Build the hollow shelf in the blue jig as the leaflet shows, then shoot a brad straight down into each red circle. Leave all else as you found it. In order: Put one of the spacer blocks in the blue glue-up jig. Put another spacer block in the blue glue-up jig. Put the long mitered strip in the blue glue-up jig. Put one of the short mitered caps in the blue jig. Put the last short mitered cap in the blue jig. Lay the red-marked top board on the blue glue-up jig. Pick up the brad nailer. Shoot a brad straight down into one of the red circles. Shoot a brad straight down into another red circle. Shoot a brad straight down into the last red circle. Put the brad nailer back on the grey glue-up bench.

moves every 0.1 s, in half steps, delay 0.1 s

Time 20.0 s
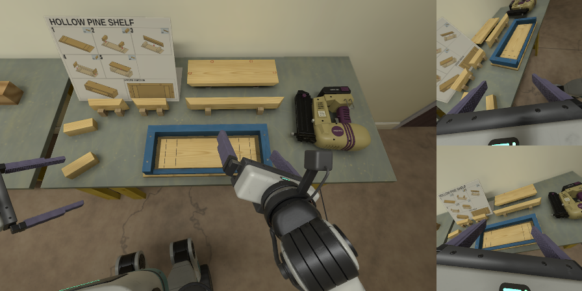C566 R516605298487563577590540483128e563610202 L398641287558566547549517415128e311649233

hold
R500496500 L500496500
R500484500e500486500 L500484500e500484500
R500470500e500470500 L500470500e501470498
R500458500e500458500 L500458500e500458500
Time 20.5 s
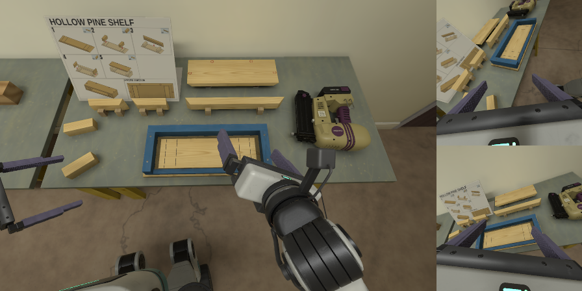C566 R516603298487563577590540483128e563609202 L398638287558566547549517415128e311648233

R500450500e499452504 L500450500e501452504
R500450500e499454504 L500450500e501452504
R500456500e499458502 L500456500e499458502
R500464500e500464500 L500464500e500464500
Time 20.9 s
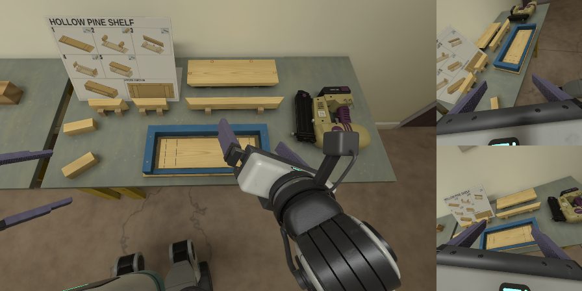C566 R516592298487563577590540483128e563599203 L398628287558566547549517415128e311638234

R500464500e500464500 L500464500e500464500
R500462500e500462500 L500462500e500464500
R500464500e500462500 L500462500e501464498
R500462500e501460498 L500462500e501460498
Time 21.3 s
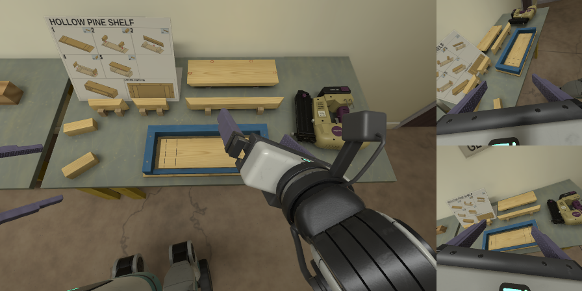C566 R516584298487563577590540483128e563591203 L398619287558566547549517415128e311629234

R500456500e500458500 L500458500e500456500
R500460500e500460500 L500462500e498460499
R500472500e499468496 L500472500e499468496
R500488500e500480494 L500486500e500484494
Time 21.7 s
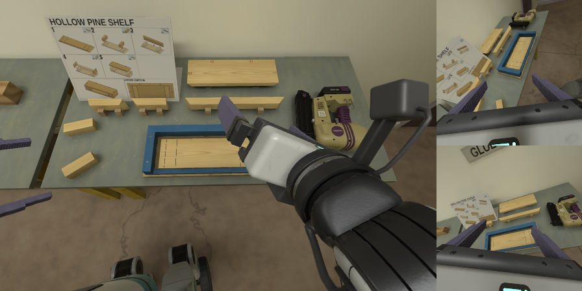C566 R516575298487563577590540483128e563582203 L398611287558566547549517415128e311620234

Le499496496
hold
hold
hold
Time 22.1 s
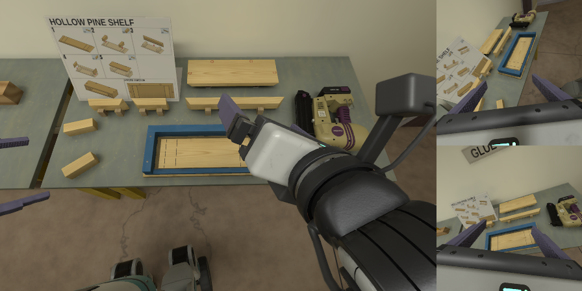C566 R516575298487563577590540483128e563580202 L398610287558566547549517415128e311619233

R492512508501492498460 L496510505500490500500
R483528518502482494460 L490522514499480498500
R476542527502472492460 L486534521499472496500
R473548530505466491500 L483540522499468496500
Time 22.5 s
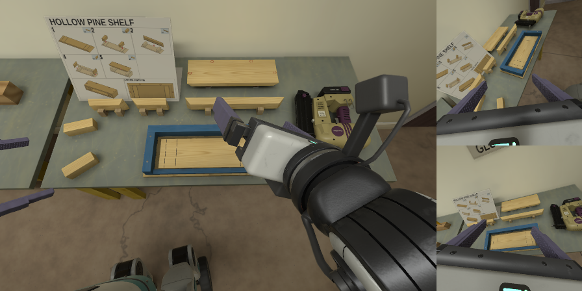C566 R514579301482563576592537491126e563582203 L397613289554566552558516420128e310619232

R470552531505466491460 L481542524497464497500
R470554531503466490460 L481544524497462497500
R470554531503464490460 L481544524499464496500
R470554531505464491460 L481544524499464496500
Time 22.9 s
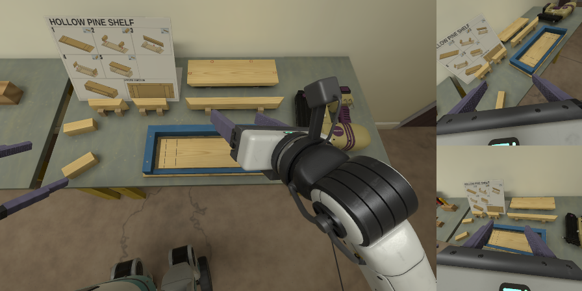C566 R507590308467563570594530517088e564586205 L393623294540566564578513438128e310624229

R470554531505466491465 L479544523499464498500
R470554531503466490500 L480544521497464497500
R471554529503466490500 L480542521497462495500
R473554530505466491500 L480544521499462496500
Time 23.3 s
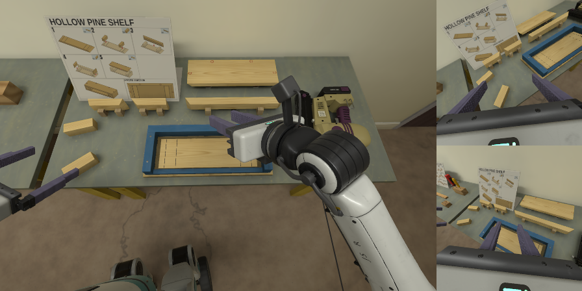C566 R501602314453564561587523543045e565588211 L388633299523566572592510462128e313629229

R474556528505464491500 L478544521499464498500
R473556530505464491500 L478544521497464497500
R473554530505466489500 L480544521497464497500e520508516
R474554528503466488500 L480544519499464498500e511490522
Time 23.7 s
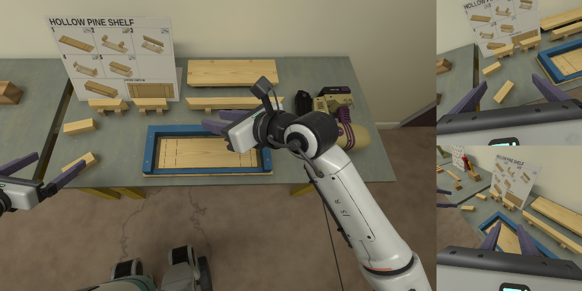C566 R495615321443566549574516565045e565589221 L384642304504567574599506489128e319635231

R474554528503464488500 L478542519499462496500e508482525
R474556528505464491500 L478544519499462496500e511482528
R474556528505466491500 L481544517497464497500e512480530
R475556528503466490500 L481544515497464497500e516480532
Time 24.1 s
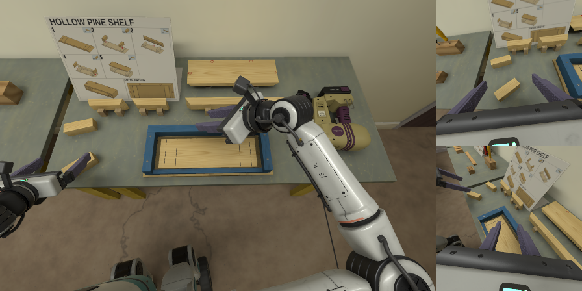C566 R489627327436569534555509583045e563592235 L379652308485567572598504517128e321632236

R475554528503466490500 L479544517497464495500e519480530
R475556528505466489500 L479544517499464496500e519482528
R476554527505466489500 L481542515499464496500e523488527
R478552525505468491500 L484540514497466495500e526492526
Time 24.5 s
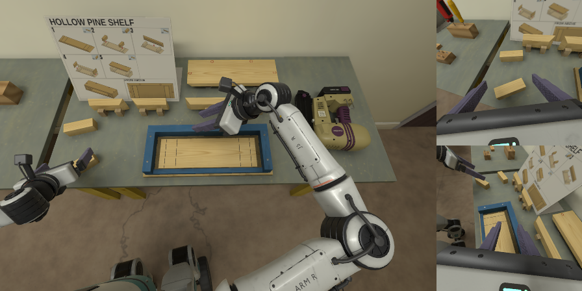C566 R483639333435573519531503595045e558597250 L374662312468569565590501543128e325628243

R483544522504474493500 L487536511497472497500e521490522
R487532517502480494500 L490526507499480498500e514486518
R493518510501488496500 L493514504501488498500e507484512
R496508505 L498508501e502488507
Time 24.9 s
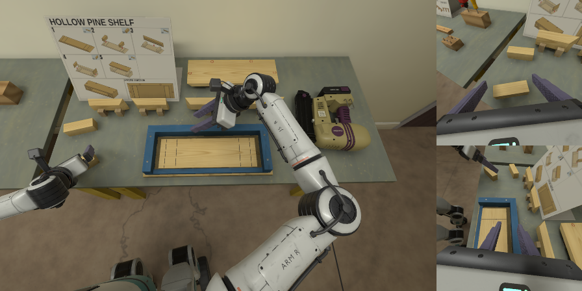C566 R480648338436576508513501599045e551601261 L372669314458570557580500560128e330626248

R499502502501498498500 L499502502500498500500e501492504
R500500500 L500500500
hold
hold
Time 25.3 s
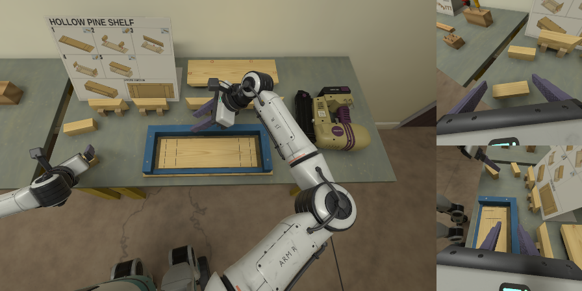C566 R480648338436577507511500599045e550601263 L371669314457570556579500561128e331624249

L499518498e496498499
L499536498e492492500
L499540498498500499500e496486505
L500536500e498486506
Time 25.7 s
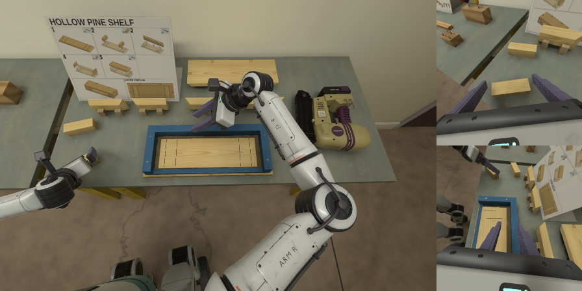C566 R480648338436577507512500599045e550601263 L371674314457571556579500561128e330623249

L502532501e501492504
L500524500e501492504
L501514498
hold
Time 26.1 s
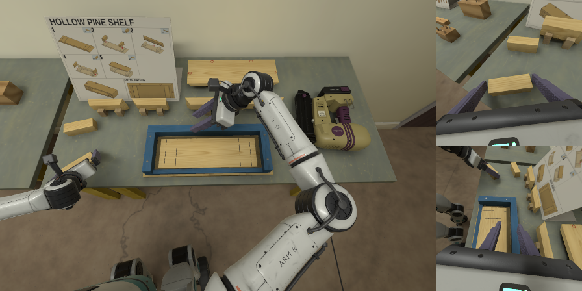C566 R480648338436577507512500599045e550601263 L371680314457571556579500561128e331621251

hold
L500500500500500500470
hold
hold
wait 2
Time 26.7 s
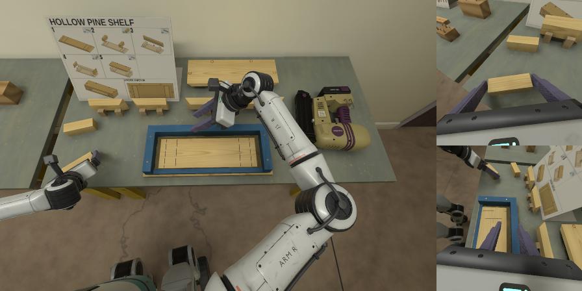C566 R480648338436577507512500599045e550601263 L371681314457571556579500561114e331621251

hold
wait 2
L500478500e494476507
L500452500e492450514
L499426502e492422521
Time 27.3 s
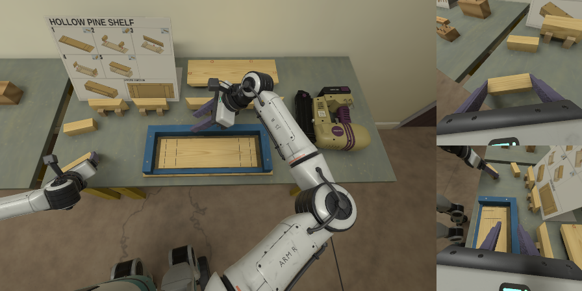C566 R480648338436577507512500599045e550601263 L371679314457571556579500561109e330619251

L500416500500500500500e494400521
L500416500e500398516
L500426500e496428505
L500446500e498456501
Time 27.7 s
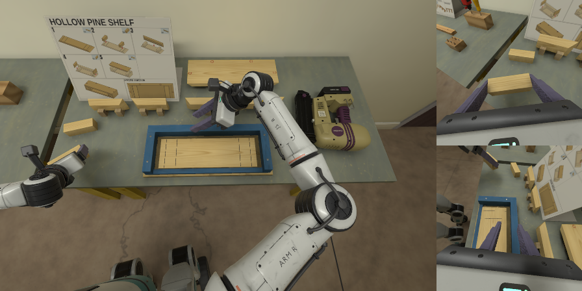C566 R480648338436577507512500599045e550601263 L371662314457571556579500561109e329600255

L498464501e496478499
L499482502e498494499
Le500496500
hold
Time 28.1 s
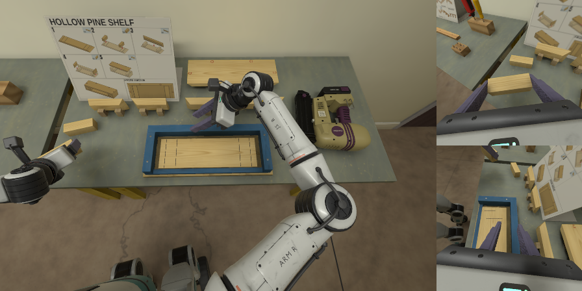C566 R480648338436577507512500599045e550601263 L371653314457571556579500561109e329594255

L500500500
hold
B499500494
B498500483
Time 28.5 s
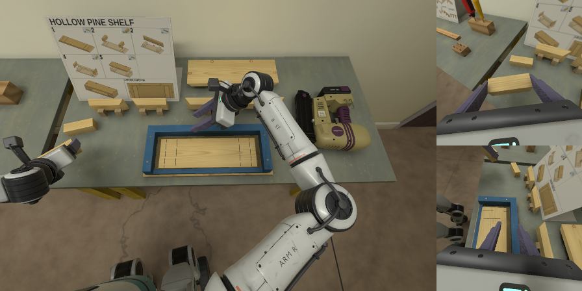C566 R480648338436577507512500599045e550601263 L371653314457571556579500561109e329594255

B497500470
R502500499 B496500459
R502500499 L502500501 B495500449
R502500499 B495500441
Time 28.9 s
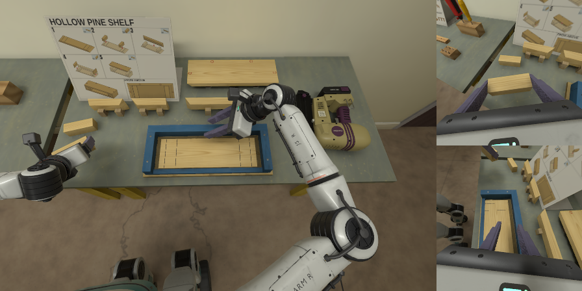C566 R495648331437577514522500598045e556601252 L384653318463571560585500553109e335594262

B494501434
L502500501 B493501428
R501498498500502500500 B492501424
L502498499 B492500423
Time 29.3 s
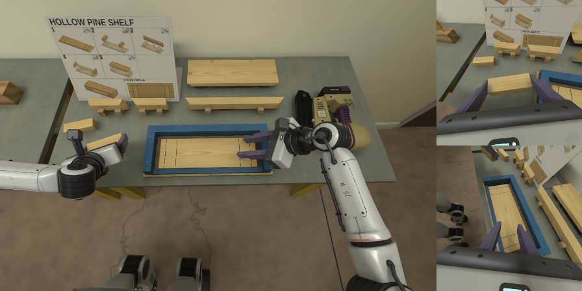C566 R523648312442577527542500591045e565601224 L412653323476571566594500534109e351594278

B493500424
B493500427
B494501432
B494501438
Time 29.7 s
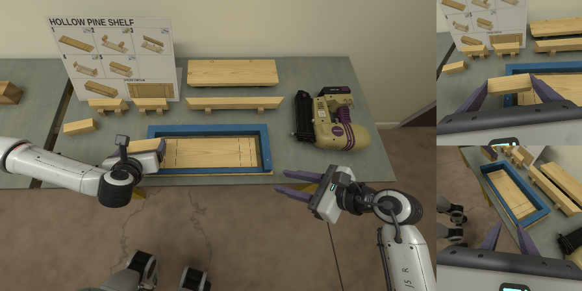C566 R548648285449577540562500579045e570601188 L443653320492571570599500512109e374594290

B495500446
R499502502 L498500499 B496500456
R499502502 B497500466
R497500503500498500500 L498500501 B498500478
